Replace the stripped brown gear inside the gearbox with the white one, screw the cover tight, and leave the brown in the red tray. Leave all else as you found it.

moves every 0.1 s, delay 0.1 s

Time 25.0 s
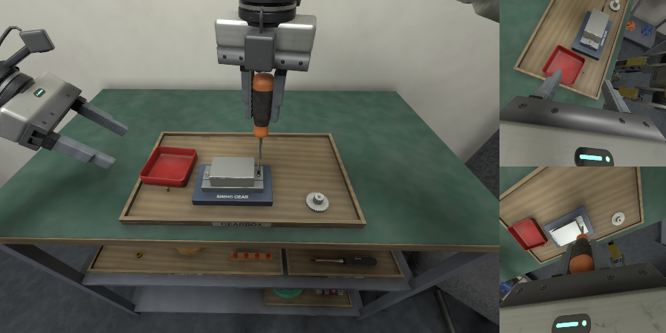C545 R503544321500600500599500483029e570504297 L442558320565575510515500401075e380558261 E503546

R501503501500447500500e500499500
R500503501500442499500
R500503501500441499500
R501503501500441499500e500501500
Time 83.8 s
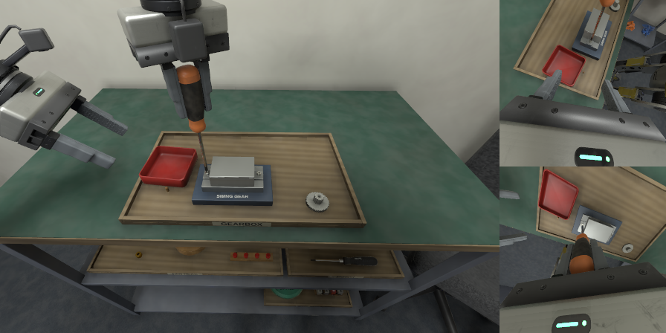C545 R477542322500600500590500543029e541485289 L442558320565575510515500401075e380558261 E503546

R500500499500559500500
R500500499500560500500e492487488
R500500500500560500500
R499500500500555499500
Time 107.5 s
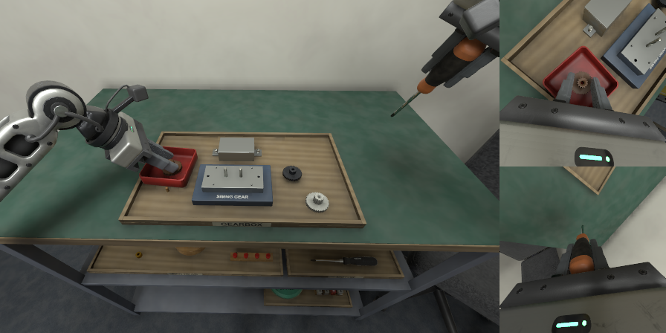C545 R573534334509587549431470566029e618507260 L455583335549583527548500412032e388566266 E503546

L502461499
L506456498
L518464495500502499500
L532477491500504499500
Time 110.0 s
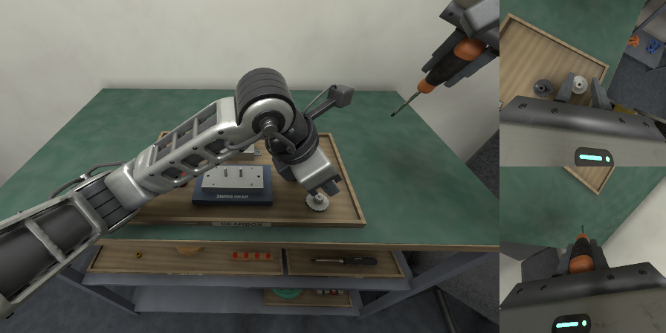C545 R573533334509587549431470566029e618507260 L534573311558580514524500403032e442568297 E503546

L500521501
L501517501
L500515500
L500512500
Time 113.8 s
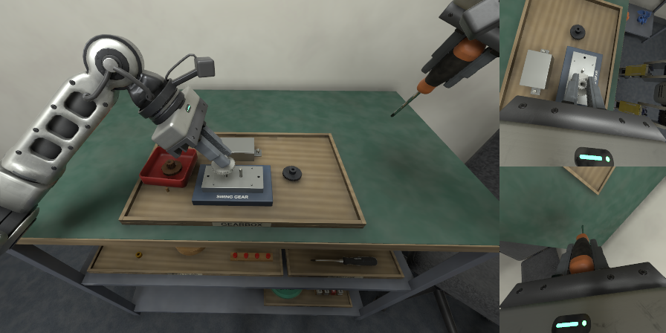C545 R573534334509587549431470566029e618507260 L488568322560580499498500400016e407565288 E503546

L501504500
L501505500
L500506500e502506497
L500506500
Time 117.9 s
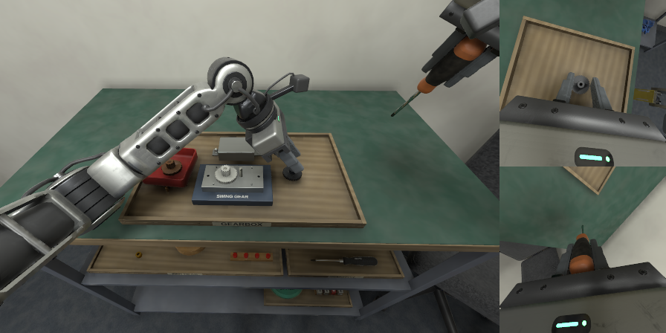C545 R573533334509587549431470566029e618507260 L524579329560580499499500400032e434567297 E503546

L500512500
L500507500
hold
hold
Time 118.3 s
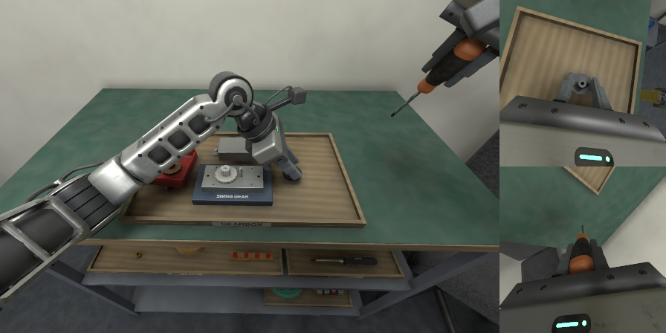C545 R573533334509587549431470566029e618507260 L524583329560580499499500400032e434568296 E503546

L500500500500500500468
hold
hold
hold
hold
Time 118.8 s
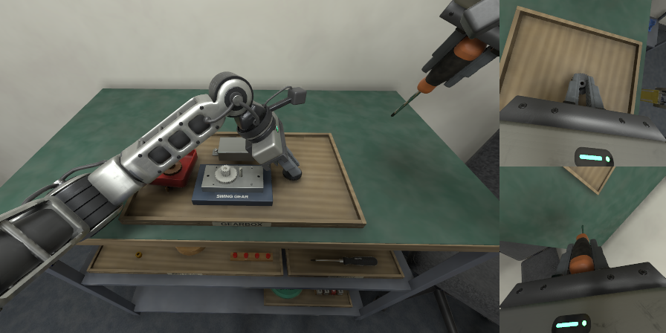C545 R573533334509587549431470566029e618507260 L524583329560580499499500400013e434568296 E503546

hold
L500487500
L499474500
L498462499
L493459498
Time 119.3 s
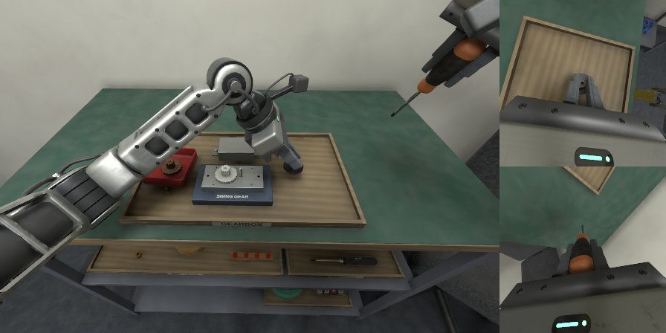C545 R573533334509587549431470566029e618507260 L524576329560580499499500400013e434566298 E503546

L480467495e491490504
L467480492
L456491489
L451497488
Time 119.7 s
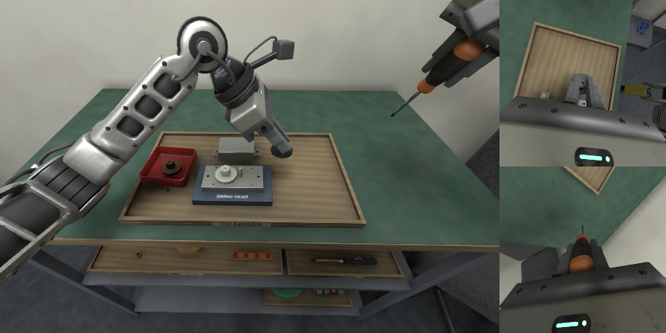C545 R573533334509587549431470566029e618507260 L514563326560580500499500400013e430561299 E503546

L456501488
L465503491
L480508495
L492511498
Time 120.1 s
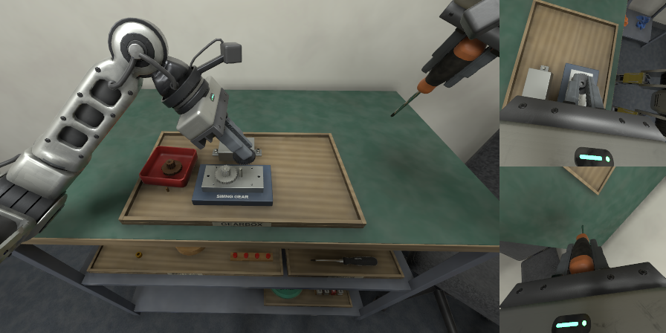C545 R573533334509587549431470566029e618507260 L496564322560580499499500400013e415563293 E503546

L499509499
L500505500
hold
hold
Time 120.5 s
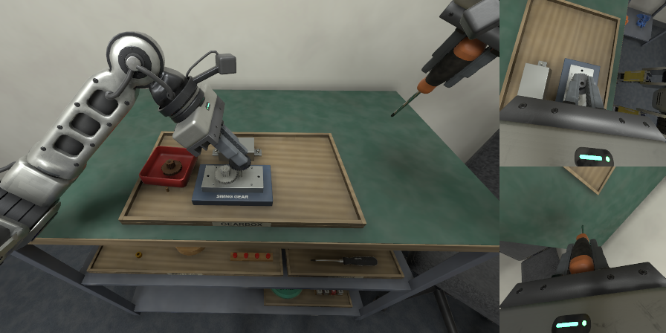C545 R573533334509587549431470566029e618507260 L496567322560580499499500400013e412565291 E503546

hold
L500500500
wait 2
L500501500
hold
L500503500
L500504500
L500505500
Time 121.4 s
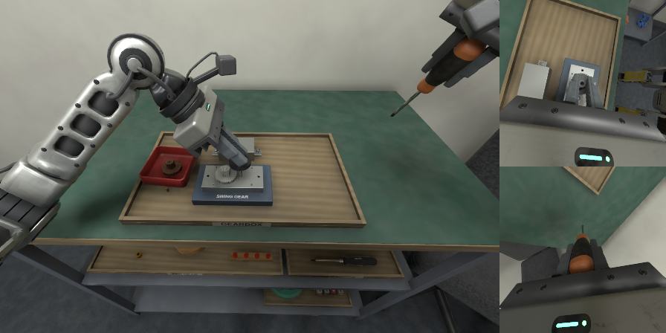C545 R573533334509587549431470566029e618507260 L496568322560580499499500400013e412565291 E503546

L500505500
L500506499
L500506500
L500505500
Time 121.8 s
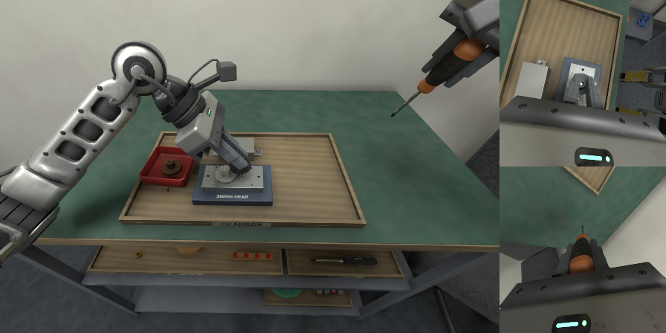C545 R573533334509587549431470566029e618507260 L496570321560580499499500400013e412566290 E503546

L499505500
L499506500
L500506500
L500506500
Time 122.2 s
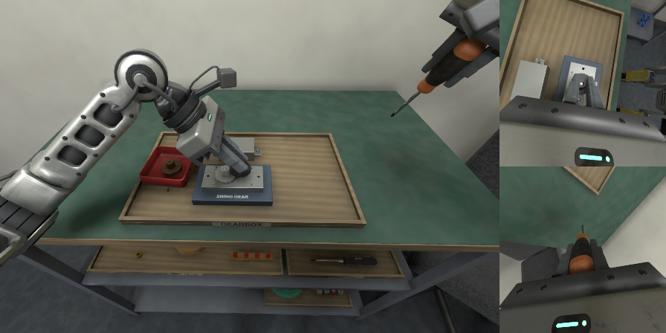C545 R573533334509587549431470566029e618507260 L496573322560580499499500400013e411567289 E503546

L500505500
L500504500
hold
hold
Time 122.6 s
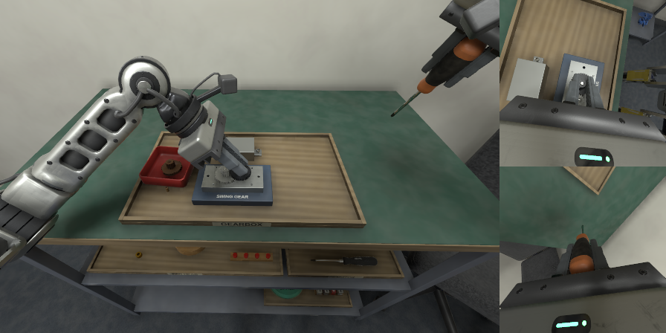C545 R573533334509587549431470566029e618507260 L496574322560580499499500400013e411568288 E503546

L500501500500500500521
hold
hold
hold
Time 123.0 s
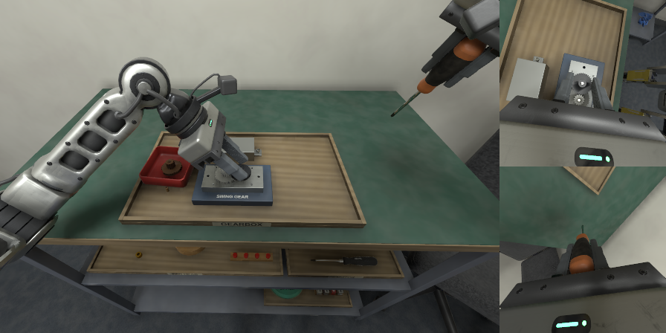C545 R573533334509587549431470566029e618507260 L496575322560580499499500400034e411568288 E503546

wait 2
L499487501500500500536e504497505
L498476504
L495480520
L490493538500500501500
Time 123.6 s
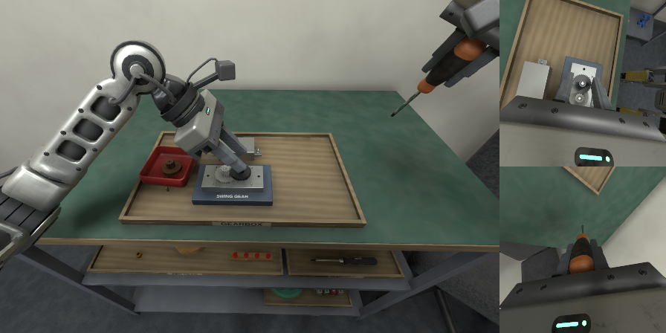C545 R573533334509587549431470566029e618507260 L495568323560580499499500400034e412566290 E503546

L486503548
L485507549500500501500
L488507539
L492505527
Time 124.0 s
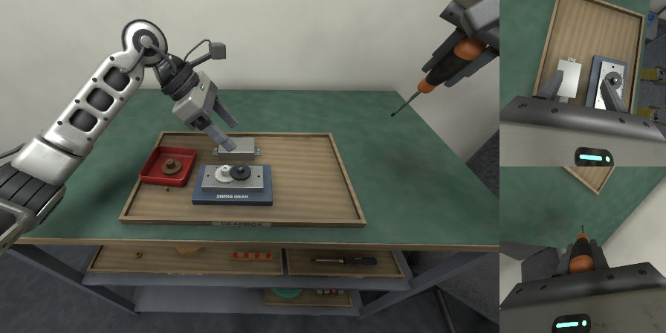C545 R573533334509587549431470566029e618507260 L489569343559581499498499400070e415561295 E503546

L496503514501500501500
L498501506
hold
hold
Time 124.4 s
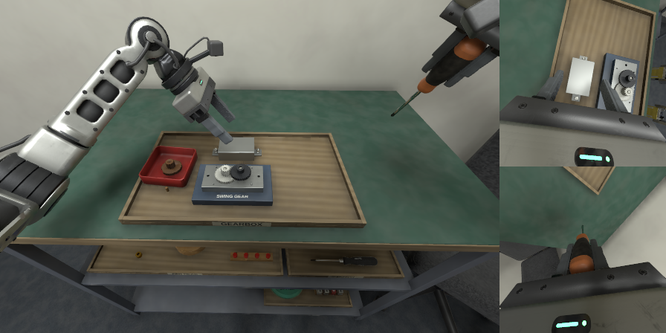C545 R573533334509587549431470566029e618507260 L488570348559581499498500400070e417558297 E503546

hold
L500513500
L500526500
L500529499
L500524499
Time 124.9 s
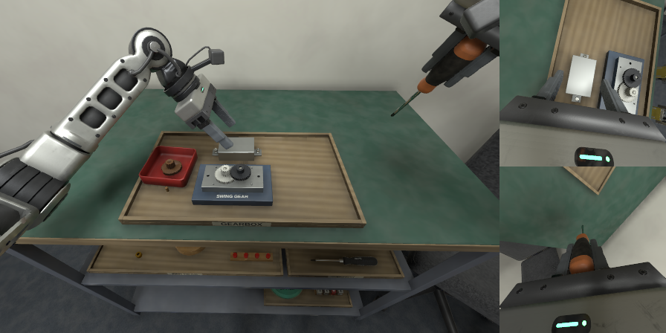C545 R573533334509587549431470566029e618507260 L488576348558581499498500400070e416560296 E503546

L500520500
L500517500
L500510500e503506497
hold
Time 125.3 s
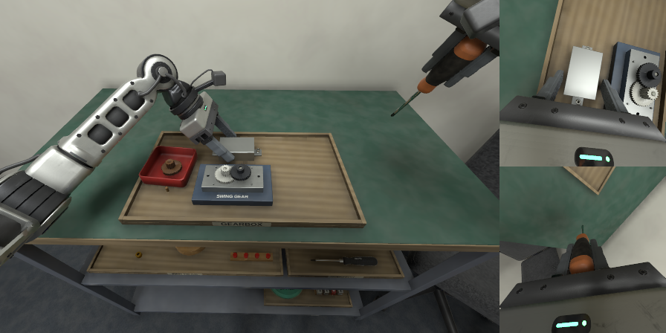C545 R573533334509587549431470566029e618507260 L488585348558581499498500400070e416565293 E503546

hold
hold
L500500500500500500497
L500500500500500500496
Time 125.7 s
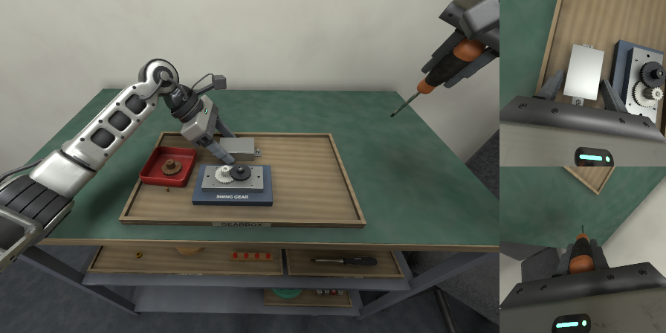C545 R573534334509587549431470566029e618507260 L488586348558581499498500400070e417565293 E503546

hold
L500500500500500500497
hold
L500500500500500500497
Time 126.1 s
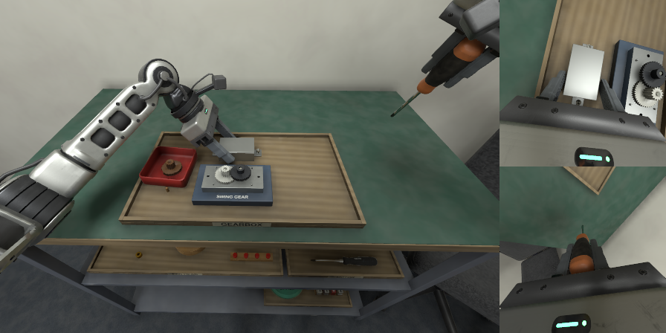C545 R573534334509587549431470566029e618507260 L488586348558581499498500400063e417565293 E503546

hold
L500500500500500500497
hold
L500500500500500500497
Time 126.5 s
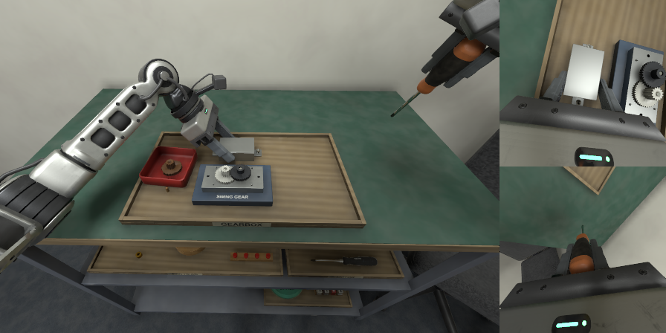C545 R573534334509587549431470566029e618507260 L488586348558581499498500400057e417565293 E503546

hold
L500500500500500500497
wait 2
L500495500500500500490
L500488500500500500490
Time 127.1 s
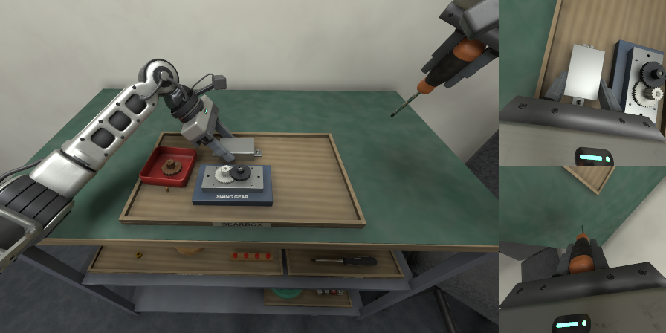C545 R573534334509587549431470566029e618507260 L488586348558581499498500400055e417565293 E503546

L500478500500500500490
L500469499
L500461494
L500460487
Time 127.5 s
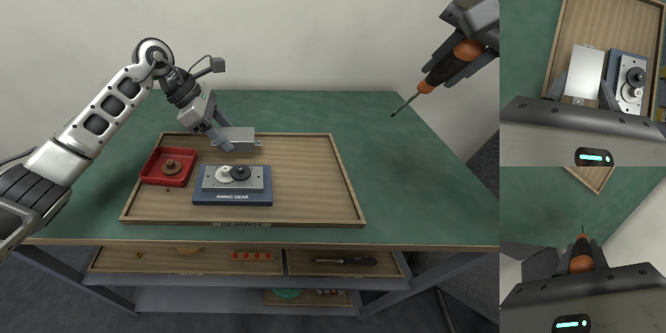C545 R573534334509587549431470566029e618507260 L488575347558581499498500400055e417562295 E503546

L499472470
L499487455
L499498448e482516482
L499502452499501499500
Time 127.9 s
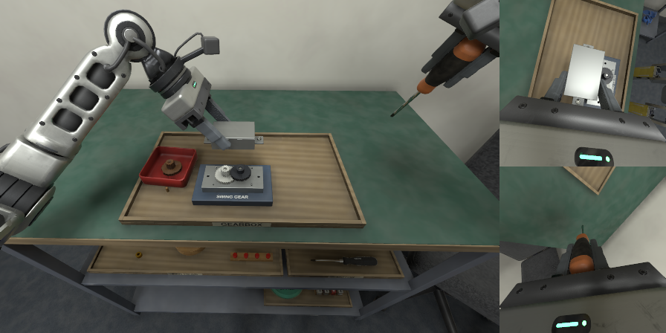C545 R573534334509587549431470566029e618507260 L488565331558581500499501400055e410561292 E503546

L499510468
L500516485
R500500500 L500519496
L500517499
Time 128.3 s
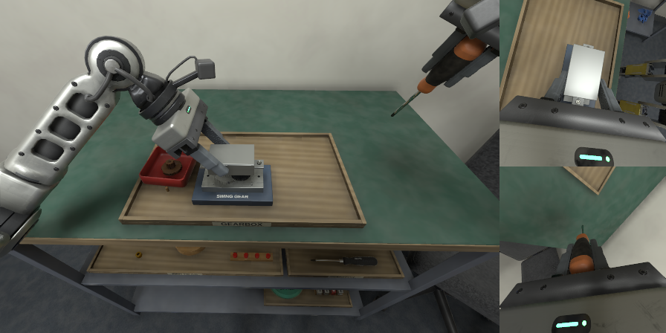C545 R573533334509587549431470566029e618507260 L487571322559581498498500400055e407566287 E503546

L500510500
hold
L500500500
L500500500
hold
